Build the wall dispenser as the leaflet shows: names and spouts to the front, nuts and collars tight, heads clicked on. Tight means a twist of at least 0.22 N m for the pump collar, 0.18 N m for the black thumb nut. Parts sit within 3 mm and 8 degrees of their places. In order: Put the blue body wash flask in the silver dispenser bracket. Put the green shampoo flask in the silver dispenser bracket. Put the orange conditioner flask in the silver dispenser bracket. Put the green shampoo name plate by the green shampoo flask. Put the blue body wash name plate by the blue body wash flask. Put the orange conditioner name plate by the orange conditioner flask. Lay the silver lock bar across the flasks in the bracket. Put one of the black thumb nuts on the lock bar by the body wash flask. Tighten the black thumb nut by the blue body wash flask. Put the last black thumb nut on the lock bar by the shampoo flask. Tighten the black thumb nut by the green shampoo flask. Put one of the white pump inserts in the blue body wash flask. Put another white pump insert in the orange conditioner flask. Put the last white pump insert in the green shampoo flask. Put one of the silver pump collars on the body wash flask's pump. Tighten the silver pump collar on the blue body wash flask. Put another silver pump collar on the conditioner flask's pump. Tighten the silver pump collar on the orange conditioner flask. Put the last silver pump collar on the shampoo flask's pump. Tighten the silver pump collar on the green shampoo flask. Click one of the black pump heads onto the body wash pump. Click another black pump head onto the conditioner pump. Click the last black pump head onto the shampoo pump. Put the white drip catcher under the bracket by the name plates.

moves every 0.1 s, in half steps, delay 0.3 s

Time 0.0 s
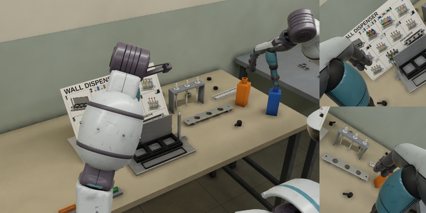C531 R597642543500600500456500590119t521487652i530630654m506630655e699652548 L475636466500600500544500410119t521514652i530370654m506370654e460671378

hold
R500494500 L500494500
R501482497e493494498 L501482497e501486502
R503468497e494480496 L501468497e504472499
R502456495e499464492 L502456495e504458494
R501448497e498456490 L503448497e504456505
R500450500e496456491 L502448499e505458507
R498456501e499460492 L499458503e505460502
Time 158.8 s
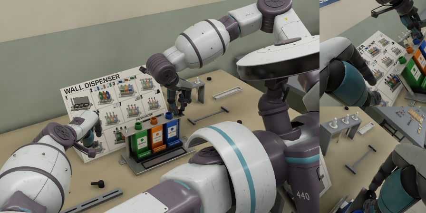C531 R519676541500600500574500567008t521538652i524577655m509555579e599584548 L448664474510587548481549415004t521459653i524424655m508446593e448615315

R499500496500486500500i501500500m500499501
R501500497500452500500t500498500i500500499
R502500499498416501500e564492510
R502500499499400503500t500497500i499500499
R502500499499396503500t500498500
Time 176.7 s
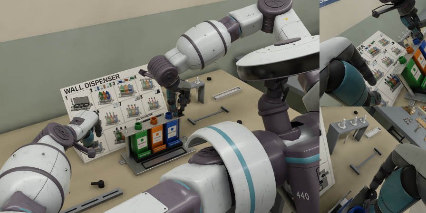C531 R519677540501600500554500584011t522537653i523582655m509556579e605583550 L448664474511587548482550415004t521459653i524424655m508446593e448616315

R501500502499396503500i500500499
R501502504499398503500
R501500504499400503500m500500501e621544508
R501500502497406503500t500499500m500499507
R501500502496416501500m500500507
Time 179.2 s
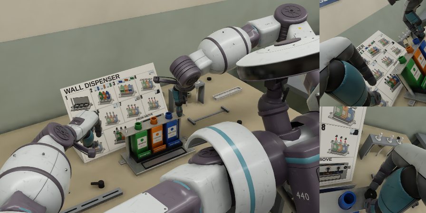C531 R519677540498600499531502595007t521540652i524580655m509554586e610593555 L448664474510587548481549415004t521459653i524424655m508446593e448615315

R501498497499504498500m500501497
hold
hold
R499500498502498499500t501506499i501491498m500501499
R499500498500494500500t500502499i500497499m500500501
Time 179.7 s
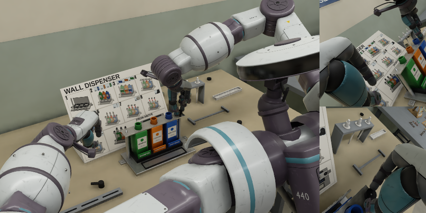C531 R519677540499600499561501579007t522540652i523580655m509555580e603588551 L448664474510587548481549415004t521459653i524424655m508446593e448616315

R499498498500492500500t500499500i500501500
R501496497500490500500m500499501
R501478497500482500500t500499500
R500456500500476500500t500499500i500500499
R503444501500472500500t500498500m500500501
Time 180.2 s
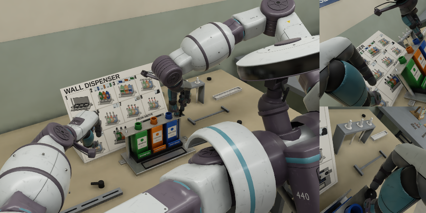C531 R519676540499600500558500582009t522539652i523582655m509555580e604588551 L448664474510587548481549415004t521459653i524424655m508446593e448616315

R503450501500472500500t500497500i500501500m500499506
R501470502500482500500t500497501m500500507e521482494
R500490500t500497501i500500501m500500508
Rm500500503
Rm500500503
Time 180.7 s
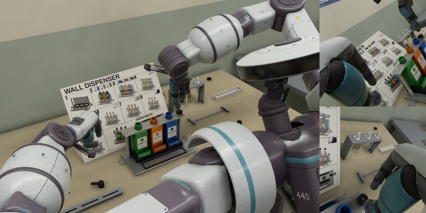C531 R519665540500600500538500593011t521536652i523582654m509554584e611582550 L448664474510587548481550415004t521459653i524424655m508446593e448616315

Rm500500502
Rt500495501i500507501m499500507
Rt500481503i501520503m498502525
Rt500467501i504533501m497527551
Rt501463498i509537497m499566555
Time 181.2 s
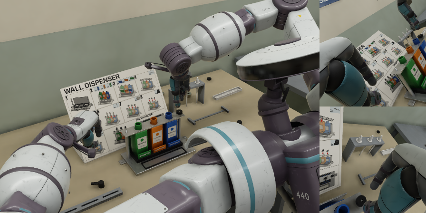C531 R519665540500600500537500593014t521534653i523582655m509554591e612582550 L448664474510587548481550415004t521459653i524424655m508446593e448616315

Rt500470496i507524497m501564536
Ri506514498m503548511
Ri503505499m502521500
Rm501510499
R500500500500498500500t500504501i501499500m500500499
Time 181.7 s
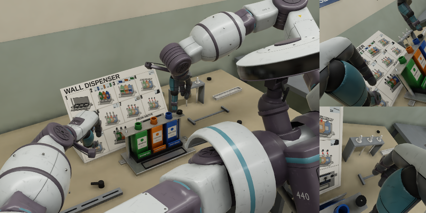C531 R519665540500600500537500593111t521490653i531627655m507616655e612582550 L448664474510587548481549415004t521459653i524424655m508446593e448616315

R497500499500484500500t500508501i500495501m500494500
R497500499500466500500t500511501i500492500m500490500
R499500498500454500500t500511500i500490500m500489500
R502500499500452500500t500511500i500490500m500489500e547504506
R503500501500452500500t500511500i500490500m500489500
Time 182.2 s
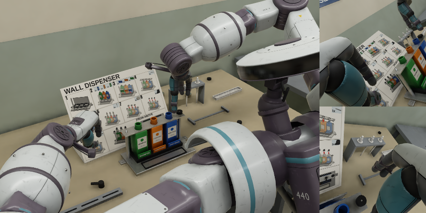C531 R519665540500600500529500596112t521493653i533625655m509625654e614582551 L448664474510587548481550415004t521459653i524424655m508446593e448616315

R501500502501454502500t500511500i500490500m500489500
R502500499499454503500t500511500i500490500m500489500e561540520
R503500501498452501500t500511500i500489500m500489500e562554523
R503502503498452501500t500510500i500489500m500489500
R501502502499452503500t500509500i500489500m500489500
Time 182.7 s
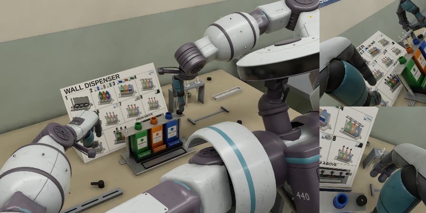C531 R519665539501600501485500599077t521510653i533608655m509607654e628587554 L448664474510587549481550415004t521459653i524424655m508446593e448616315

R500500500499452503500t500509500i500489500m500489500
R501500502500454500500t500509500i500489500m500489500
R501500504498454501500t500509500i500489500m500495500e554524501
R501502504498452501500t500503500i500495500m500495500
R501512502499460503500t500503500i500496500
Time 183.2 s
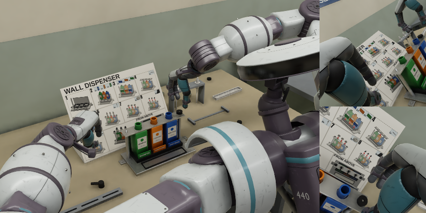C531 R519665539501600500444500583045t521525653i533591655m509589654e642596557 L448664474510587548481550415004t521459653i524424655m508446593e448616315

R501526502499470503500t500500499i500499500m500499500
R501536502498476501500t501506499i500496499m500498499e521528505
R501538502498478501500t500502500i500499500m500499500e514526503
R498536501498478501500t500503500i500498500m500498500e512524504
R501536502498478501500t500498501i500501501m500501501
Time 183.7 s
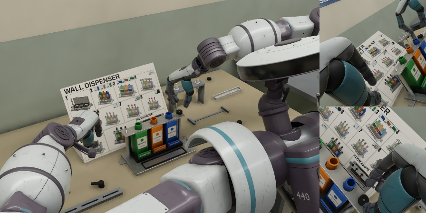C531 R519669540500600501418500557031t521531653i533582655m509583654e651604557 L448664474510587548481550415004t521459653i524424655m508446593e449616315

R501524502500484500500t500500501i500501500m501500500
hold
Rt500501500
hold
Rm499500500
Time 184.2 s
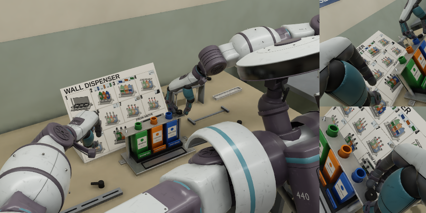C531 R519677540500600500409500542028t521533654i533582655m509582654e653608558 L448664474510587548481549415004t521459653i524424655m508446593e448616315

hold
Rt500504500i500497500m500497500
R500500500498502501500t500506500i500495500m500495500
R500500500498506501500
R500500500500508500500t500505500i500495500m500495500
R500500500500510500500t500503499i500498500m500499500
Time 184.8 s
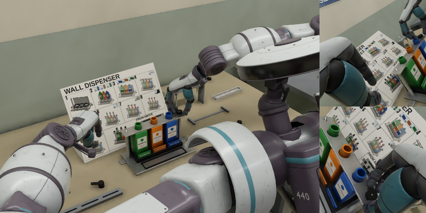C531 R519677540500600500410500543022t522537654i533579655m509580654e653609558 L448664474510587548481550415004t521459653i524424655m508446593e448616315

R500500500500514500500t501517495i499492498m500493497
R500500500500522500500t503530489i498487495m499487494
R500500500503532501500t504535485i497483493m499484492
R500498500503542501500e467482502
R500498500500544500500t505534486i497483494m499483493
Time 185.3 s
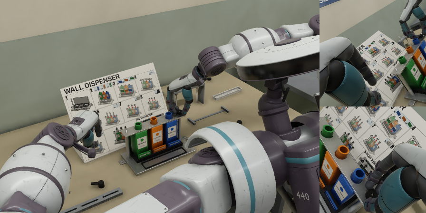C531 R519677540500600499416500554015t521541653i534576655m509577654e651608559 L448664474510587548481549415004t521459653i524424655m508446593e448616315

R500498500500544500500
R500498500502544499500e449476500
R499498498501544497500
R499498498501544497500
R499498498500544500500
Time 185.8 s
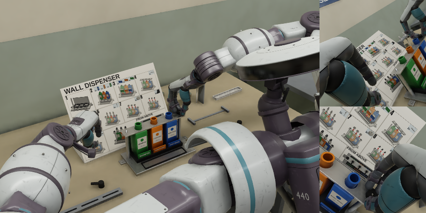C531 R519677540499600499443500582014t522542653i534576654m509576654e641604559 L448664474510587548481549415004t521459653i524424655m508446593e448615315

R499498498500544500500e443484496
R499498498501544497500
R499498498501544497500
R499498498499544498500e444488493
R499498498499544498500
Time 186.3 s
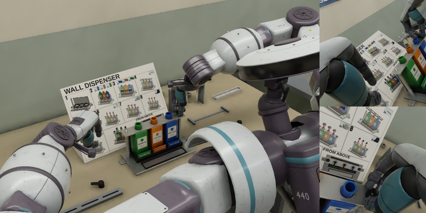C531 R519677540499600500482500598014t522542653i534576654m509576654e627601559 L448664474510587548481549415004t521459653i524424655m508446593e448616315

R499498498501544497500e445486491
R499498498502544499500e448462481
R499498498500544500500e452462480
R499498498499544498500e454464479
R497498499499544498500e452460475
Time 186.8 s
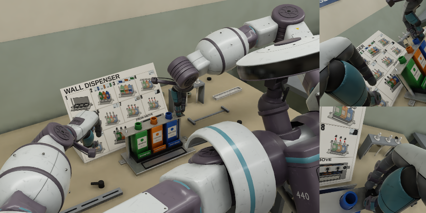C531 R519677540499600500524500597013t522542653i534576654m509576654e613596556 L448664474510587548481549415004t521459653i524424655m508446593e448615315

R497498499499544498500e457468478
R499498498499544498500e458466475
R499500498499544498500e461468476
R499498498500536500500
R499498498500520500500
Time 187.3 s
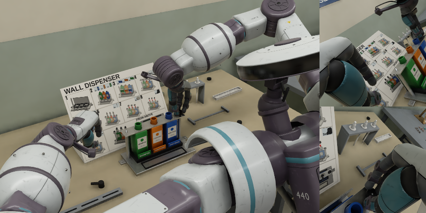C531 R518677540500600500561501579013t522542653i535576655m509577655e602587551 L448664474510587548481549415004t521459653i524424655m508446593e448616315

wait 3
Rt502520493i498489496m499489495
Rt500503499i500498499m500498499
Rt500499500i500501500m500501500
hold
Rt500499500i499500500
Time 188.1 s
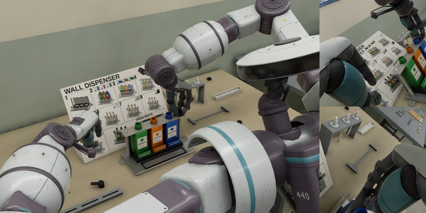C531 R518677540500600500574500567014t522542653i535576655m509577655e598585549 L448664474510587548481549415004t521459653i524424655m508446593e448615315

Ri499500500m500500499
Rt500496500i499503500m500503500
Rt500493500i499505499m500505499
Rt500494500i499505499m500505499
Rm500501500
Ri500500501
Ri500498500
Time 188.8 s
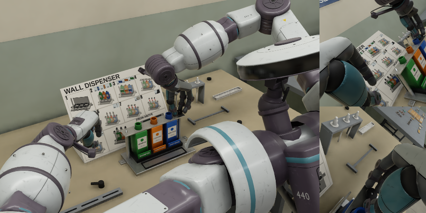C531 R518676540500600500574500567026t522536653i534582654m509583654e598585549 L448664474510587548481549415004t521459653i524424655m508446593e448615315

Rt499497501i500498500m500499500
hold
hold
Rt500497501
hold
Rt500497500
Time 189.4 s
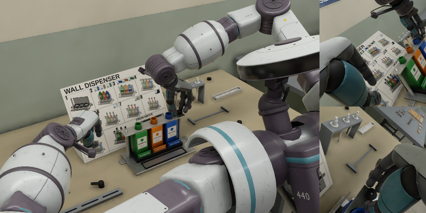C531 R518676540499600500574501567028t521535653i534582654m509583655e598585549 L448664474510587548481549415004t521459653i524424655m508446593e448615315

Rt501496500
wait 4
Rt501496501
hold
hold
R497502499500498500500
R497502499500496500500
R499502498500494500500
R499500498499492498500t501495501
R498488501499488498500
R498480501500480500500
R502484499501446502500e543482501
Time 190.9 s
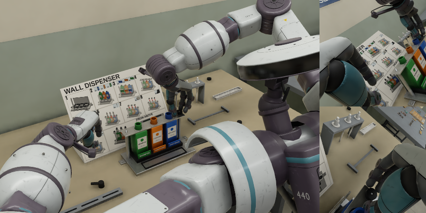C531 R519676540499600500572501570028t521534653i534582654m509583655e599585549 L448664474510587548481549415004t521459653i524424655m508446593e448615315

R504492499501408502500t500499500e576486508
R506494500501388502500t500502499e604496514
R509496501501386502500t499503499
R507498502501388502500e634526520
R503498503498390501500
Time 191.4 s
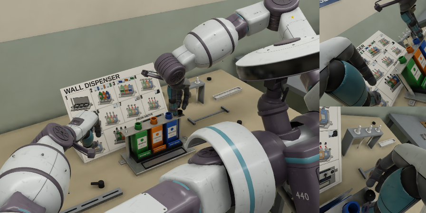C531 R518673539500600499528501596032t522530654i534582654m509583655e613582551 L448664474511587549482550415004t521459653i524424655m508446593e448616315

R501498504498398501500t500501500e624542511
R503498503499408503500
R503500503497422503500e587540503
R501508504497448503500
R499516503497470503500
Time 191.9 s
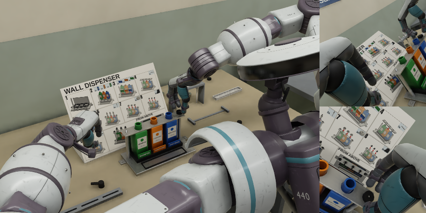C531 R519673540502600500434501575029t521533653i534582654m509583655e644591554 L448664474510587549481550415004t521459653i524424655m508446593e448616315

R498522501499480503500
R501518502499484503500
hold
hold
R500500500500500500500
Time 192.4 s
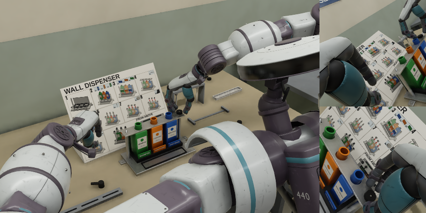C531 R519676540500600501411500545029t521533653i534582654m509583655e652598555 L448664474510587548481550415004t521459653i524424655m508446593e448615315

hold
Rt500502500i500498500m500497500
R497502499499502498500t500505500i500496500m500495500
R497502499499504498500i500496500m500495500
R499500498500508500500t500504500i500496500m500495500
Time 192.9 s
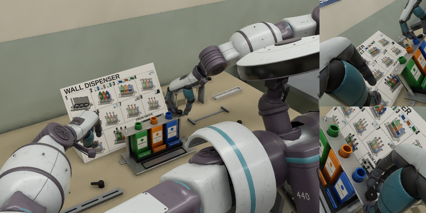C531 R519677540499600500410499543029t521533653i534582654m509583655e652598555 L448664474510587548481550415004t521459653i524424655m508446593e448615315

R500500500500510500500t500504500i500496500m500495500e493492498
R500500500500514500500t500499500i500496500m500499500e489488498
R500500500500520500500i500495500
R501502497500532500500t501504499i500499500m500497499
R502502499502540499500t502518495i498494497m499490496
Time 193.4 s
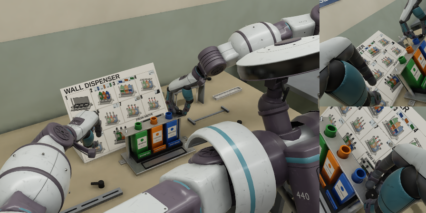C531 R519677540500600500412500548018t521538654i534577655m509577655e650596555 L448664474510587548481549415004t521459653i524424655m508446593e448615315

R501500497502544499500t503530490i497488495m499484493e456476497
R499500498502544499500t504535486i497484493m499481491
R499500498502544499500t504526491i498487496m499484493
R500500500500546500500t505527490m499483493e447478496
R502500499500546500500t507531488i497487495m499480491
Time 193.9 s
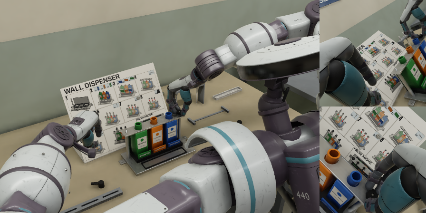C531 R519677540500600500433500574014t520541653i534574654m509577655e641593555 L448664474510587548481549415004t521459653i524424655m508446593e448616315

R502500499501540497500t509533487i497487495
R502500499501530497500m498479490
R504500499500520500500
R504500499500516500500t511533487
R502500499499516498500
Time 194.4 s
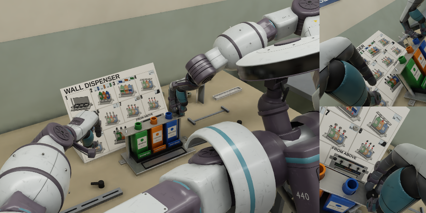C531 R519677540500600500466500594013t517541652i534572654m510578655e629589555 L448664474510587548482549415004t521459653i524424655m508446593e448615315

R502500499499516498500t509532487i496485494
R502500499500520500500e476488494
R502500499500530500500
R501500497499540498500
R501500497499544498500
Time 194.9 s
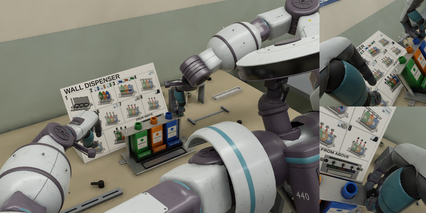C531 R519677540500600500481500598013t519542652i534573654m508577655e624588554 L448664474510587548481549415004t521459653i524424655m508446593e448615315

R502500499500486500500e515500501
hold
Rt511532486
hold
hold
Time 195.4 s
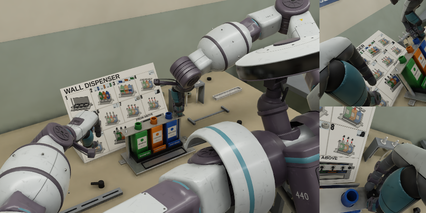C531 R519677540500600500492500600013t520542653i534573654m507576655e621587554 L448664474511587548481550415004t521459653i524424655m508446593e448616315

Rt507532487
hold
hold
R500500500500502500500
hold
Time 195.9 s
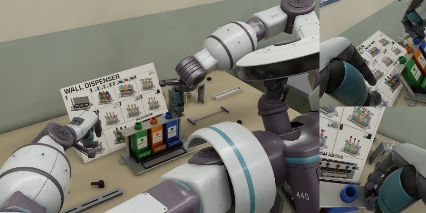C531 R519677540500600500491500600012t521542652i534574654m507576655e621587554 L448664474510587548481550415004t521459653i524424655m508446593e448616315

R500500500500504500500
R501500497500514500500
R503500497502524499500
R503500497502528499500
R501500497499530498500
R503500497499530498500e466494494
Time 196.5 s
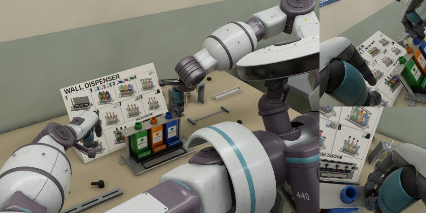C531 R519677540499600500498500600012t520542652i534574654m507577655e618587553 L448664474510587548481549415004t521459653i524424655m508446593e448616315

R503500497500528500500
R502500499500492500500
hold
hold
R502500499
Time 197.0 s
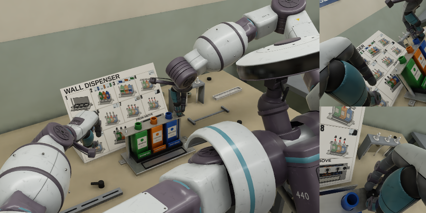C531 R518677540499600500520500598012t518543652i534573654m507578655e614587553 L448664474510587548482549415004t521459653i524424655m508446593e448615315

hold
R500500500500500500500
hold
hold
hold
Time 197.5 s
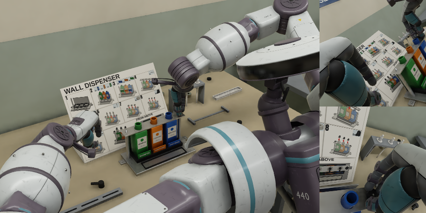C531 R518677540500600500511500599012t519542652i534573654m507577655e615587553 L448664474510587548481550415004t521459653i524424655m508446593e448615315

R502500499500504500500t507523492i498489496m500484493
R502500499500508500500t502507498i499497499m500495498
R502500499500508500500t500499500i500501500m500501500
R502500499500508500500
Rt501500500i499501500
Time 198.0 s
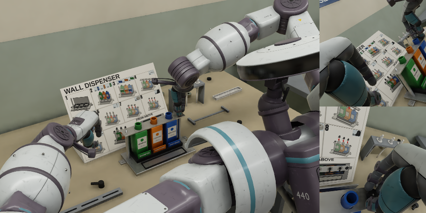C531 R518677540500600500513500599013t519542652i535573654m507578655e614587553 L448664474510587548481549415004t521459653i524424655m508446593e448615315

R502498499t501500500m500500499
R502490499500490500500t501497500i499502500m500502500
R502480499500476500500t502493500i500506500m500505499
R504466500500472500500i500507499m501504499
R504458500500472500500i500504500m501501499e543482494
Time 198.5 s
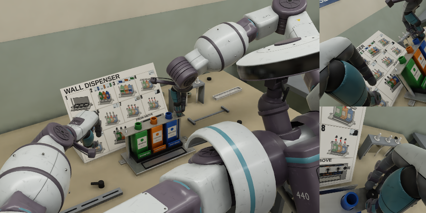C531 R518676540500600500513500599019t519540652i534577655m507581655e615587553 L448664474510587548481549415004t521459653i524424655m508446593e448615315

R500456500500480500500t501499501m501499500e533478492
R500462500500488500500e525482493
R500478500m501499500
hold
Rt501500500
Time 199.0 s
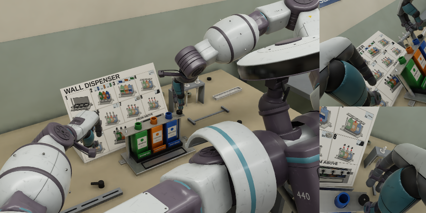C531 R519666540500600500492500600029t520533653i534582654m508583655e624583552 L448664474510587548481550415004t521459653i524424655m508446593e448616315

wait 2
Rt500495501i499507502m499495497
Rt499481503i496522504m498481483
Rt500465501i495536501m498475463
Rt501462498i492535497m500478452
Rt501471496i493525495m501492460
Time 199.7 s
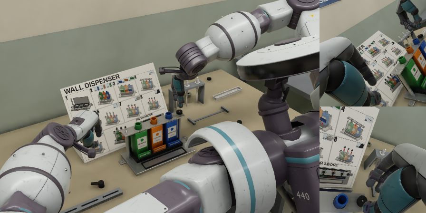C531 R519665540500600500492500600032t521531654i533587656m509579652e624582552 L448664474510587548481550415004t521459653i524424655m508446593e448615315

Ri493512496m501498478
Rm501500491
Rm500500496
Rm500500498
R504500509t500508501i500490502 L492500495502502499500
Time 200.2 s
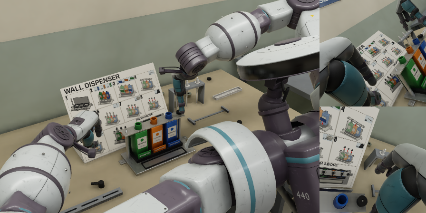C531 R519665540500600500492500600084t522487652i523629653m508554596e624582552 L448664474510587548481549415004t521459653i524424655m508446593e448615315

R511500528500502500500t500511501i500486502 L477500485504506499500
R518500553500506500500t500513501i500485501 L462500474507510497500
R527500577500508500500t500511500i500489500e551548521 L450502465511514496500
R534502596500508500500t500511500i500490500 L449502466511514496500
R542504610500510500500t500511500i500490496 L460502474507510497500e503556492
